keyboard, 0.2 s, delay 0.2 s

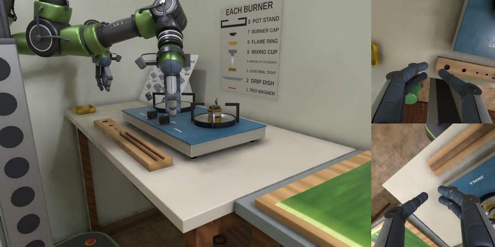R -36 151 677, 0 100 1, -3 -1 100, 19, tips 0 -19 145, 12 18 147, -12 18 147. L -339 159 1168, 0 100 0, 62 0 -78, 20, tips 0 19 145, 12 -18 147, -12 -18 147. Base. Camera 1131, -1 27 96, 100 3 0

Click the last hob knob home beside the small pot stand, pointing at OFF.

R> x1 L> x1
